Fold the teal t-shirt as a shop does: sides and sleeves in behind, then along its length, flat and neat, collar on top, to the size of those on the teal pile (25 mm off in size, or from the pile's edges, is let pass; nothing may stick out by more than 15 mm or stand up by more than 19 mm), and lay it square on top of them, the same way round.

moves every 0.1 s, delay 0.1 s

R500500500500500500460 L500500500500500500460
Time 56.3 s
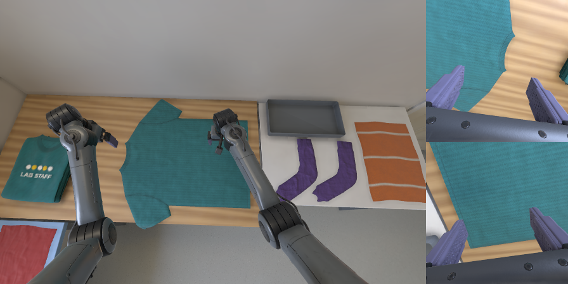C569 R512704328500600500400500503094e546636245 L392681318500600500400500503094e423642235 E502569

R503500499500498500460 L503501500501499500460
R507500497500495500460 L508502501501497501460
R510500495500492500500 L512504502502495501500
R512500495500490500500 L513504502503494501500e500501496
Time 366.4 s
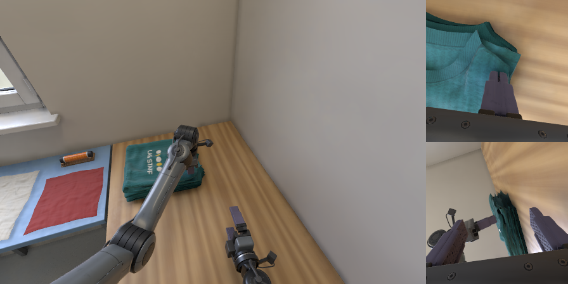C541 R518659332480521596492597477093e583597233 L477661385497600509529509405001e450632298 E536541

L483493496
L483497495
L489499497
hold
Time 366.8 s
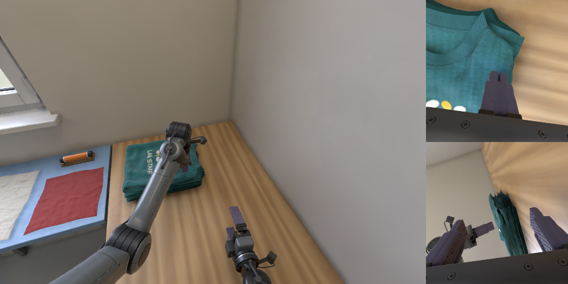C541 R518659332480521596492597477093e583597233 L470657383497600509529509405001e447633297 E536541

hold
L500500500
L499502499
L499509497
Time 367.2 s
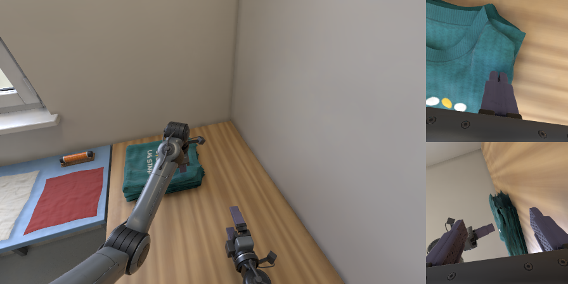C541 R518659332480521596492597477093e583597233 L470657383497600508529509405001e446634297 E536541

L499516496
L499523496
L500526498
L501522499
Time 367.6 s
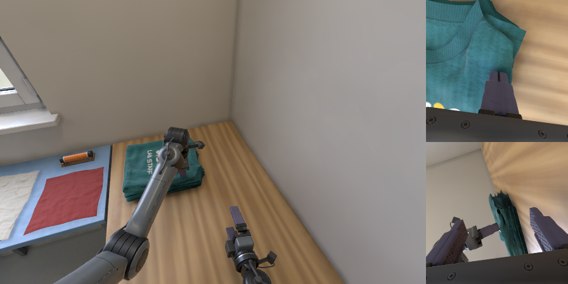C541 R518659332480521596492597477093e583597233 L469663381497600508529509405001e446636294 E536541

L501514499
L500507500
hold
L500495500
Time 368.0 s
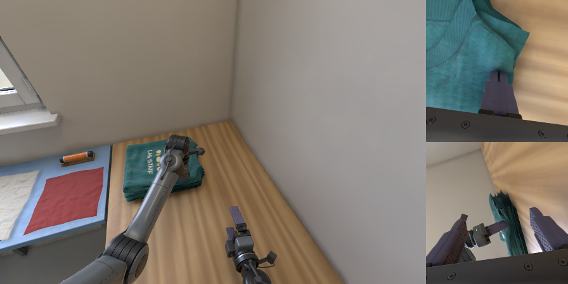C541 R518659332480521596492597477093e583597233 L470670381497600508529509405001e446638293 E536541

L501487499
L501477500
L499472500
L492477499
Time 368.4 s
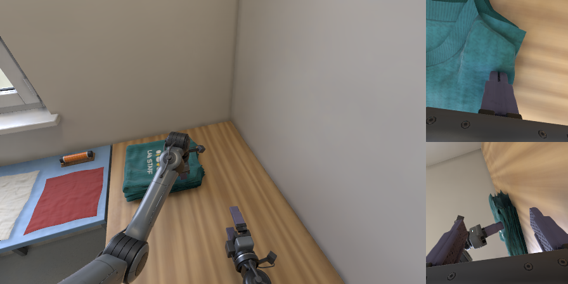C541 R518659332480521596492597477093e583597233 L470664381497600508529509405001e446636294 E536541

L485487496
L481496494
L483502494
L490507496
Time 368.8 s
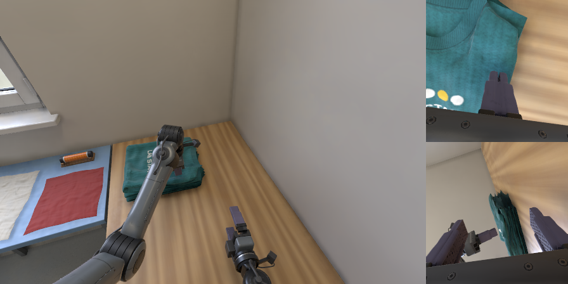C541 R518659332480521596492597477093e583597233 L463658379497600509529509405001e442637293 E536541

L497512499
L501519500
L501524499
L500521498
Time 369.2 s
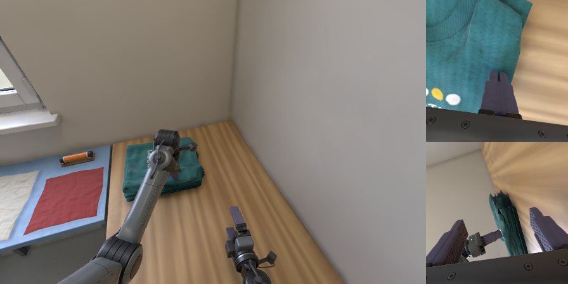C541 R518659332480521596492597477093e583597233 L462664378497600508529509405001e442640291 E536541

L500515499
L500508500
L500502500
L500495499
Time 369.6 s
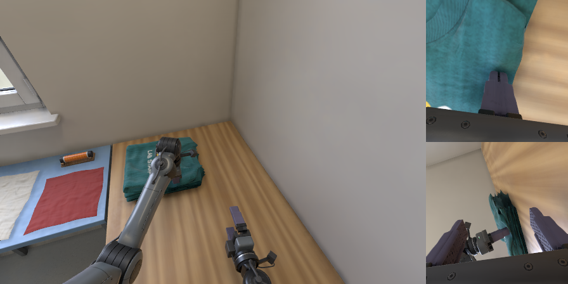C541 R518659332480521596492597477093e583597233 L462670378497600509529509405001e442641290 E536541

L500487499
L500478500
L499473501e504494506
L493478499e502497504
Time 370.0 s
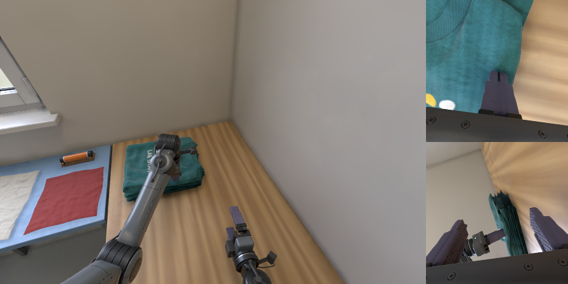C541 R518659332480521596492597477093e583597233 L462663378497600509529509405001e442639292 E536541

L485487497
L481496495
L482501496
L490507498
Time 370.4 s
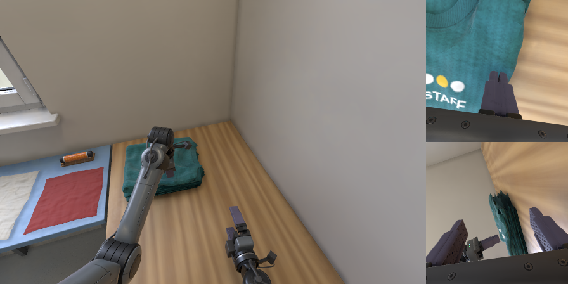C541 R518659332480521596492597477093e583597233 L456658377497600509529509405001e440640291 E536541

L497513499
L501519499
L501522499
L500519499
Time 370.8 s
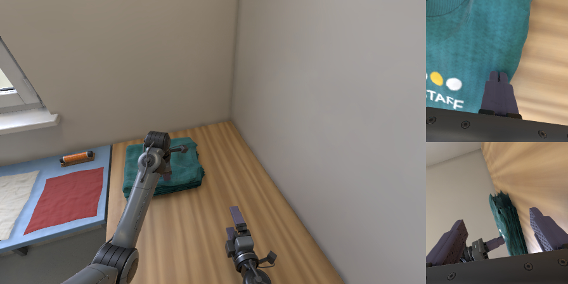C541 R518659332480521596492597477093e583597233 L454664376497600508529509405001e439642288 E536541

L500514499
L500508500
L500502500
L500494500
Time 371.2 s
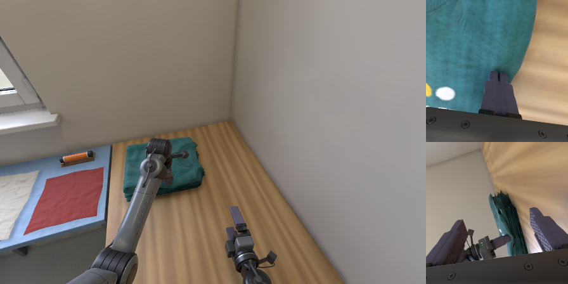C541 R518659332480521596492597477093e583597233 L454669376497600508529509405001e439643287 E536541

L500486500
L500479500
L499474500
L493478500
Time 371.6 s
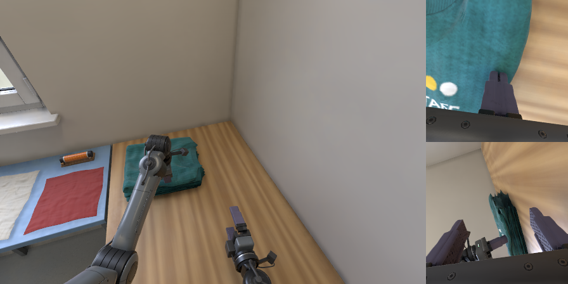C541 R518659332480521596492597477093e583597233 L454664376497600508529509405001e439642288 E536541

L488488499
L491495498
hold
hold
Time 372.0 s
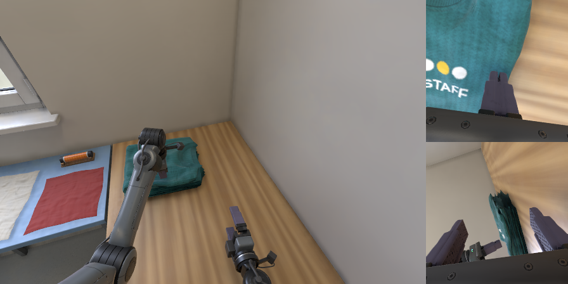C541 R518659332480521596492597477093e583597233 L450657375497600508529509405001e438641290 E536541

hold
hold
hold
L498500500503501500500
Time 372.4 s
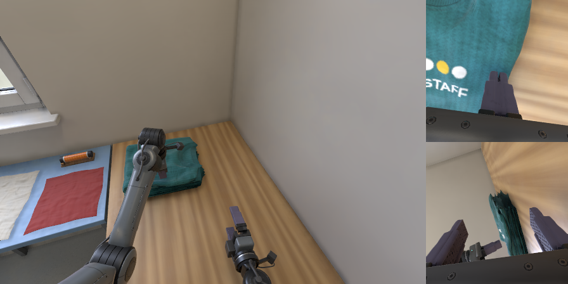C541 R518659332480521596492597477093e583597233 L450657375497600508529509405001e438641290 E536541

L495500501506501501500
L493501500507502502500
L492501501508502502500
L492501501508502502500
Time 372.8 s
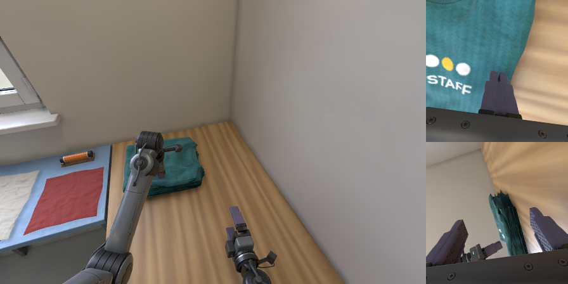C541 R518659332480521596492597477093e583597233 L448657376495598519526519405001e435644286 E536541

L492500501508502502500
L493500501507502502500
L494501500506501502500
L495507500
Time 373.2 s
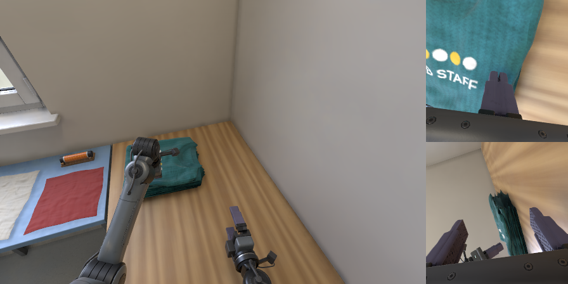C541 R518659332480521596492597477093e583597233 L445658376493595529523530407001e431646281 E536541

L497513500
L498517500
L500517499
L501516499
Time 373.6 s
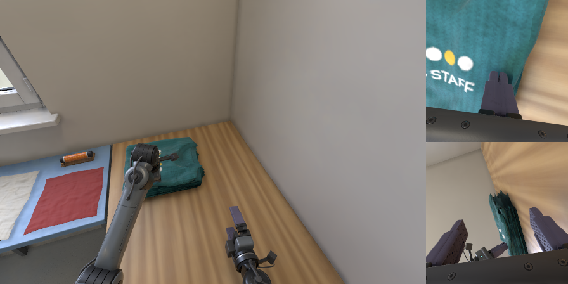C541 R518659332480521596492597477093e583597233 L444664376493595530523531408001e430648278 E536541

L501514499
L500508499
hold
L500494500
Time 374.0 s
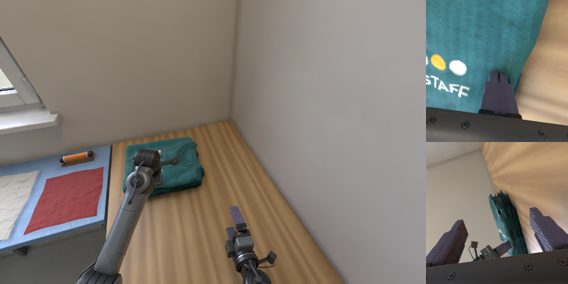C541 R518659332480521596492597477093e583597233 L444668376493595530523531408001e430649277 E536541

L500487500
L500481500
L499479500
L491483500
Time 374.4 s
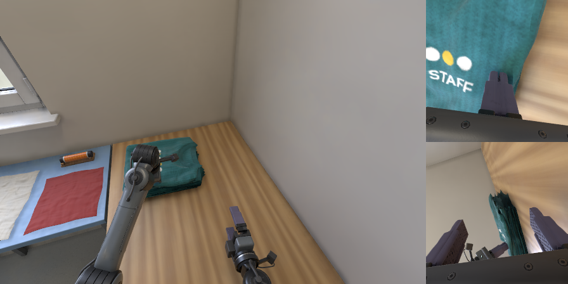C541 R518659332480521596492597477093e583597233 L444662376493595530523531408001e430648278 E536541

L483489499
L479496498
L481501498
L489507499
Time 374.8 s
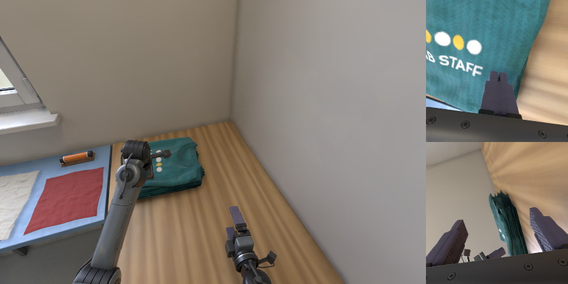C541 R518659332480521596492597477093e583597233 L436658375493595530523531408001e429648279 E536541

L496512500
L500516499
L501517499
L501516499
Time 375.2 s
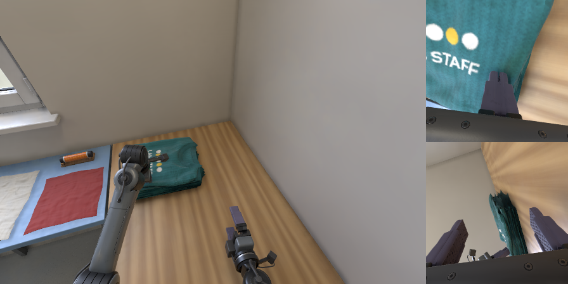C541 R518659332480521596492597477093e583597233 L435664375493595530523531408001e429649276 E536541

L501513499
L500508499
L500502500
L500494500
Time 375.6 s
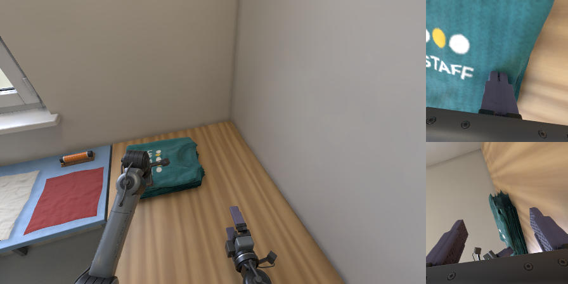C541 R518659332480521596492597477093e583597233 L435668374493595530523531408001e429650275 E536541

L500487500
L500481501
L497479500
L485482499
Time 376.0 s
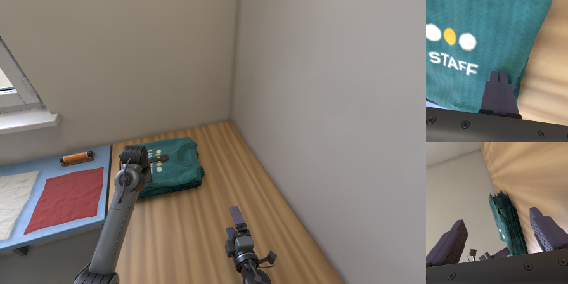C541 R518659332480521596492597477093e583597233 L435662374493595530523531408001e428649277 E536541

L472487498
L465493498
L466498498
L474501498
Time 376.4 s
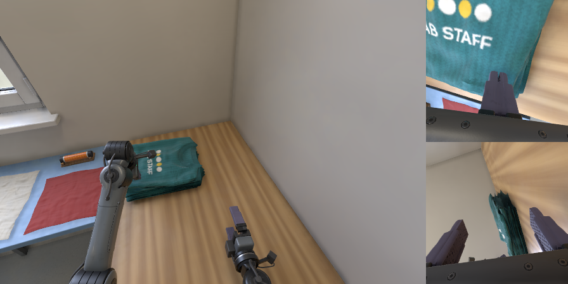C541 R518659332480521596492597477093e583597233 L423657374493595530523531408001e427648278 E536541

L483503498
L492502498
hold
L500500500
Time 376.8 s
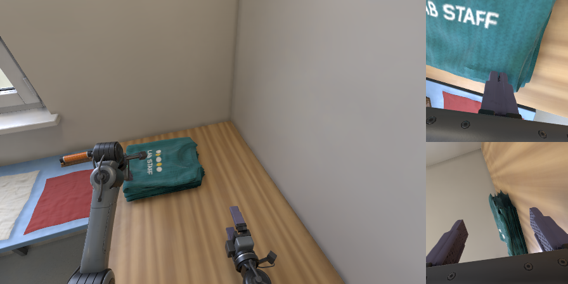C541 R518659332480521596492597477093e583597233 L416658373493595530523531408001e426648277 E536541

hold
L500501500
L500507497
L500514494
L500517494
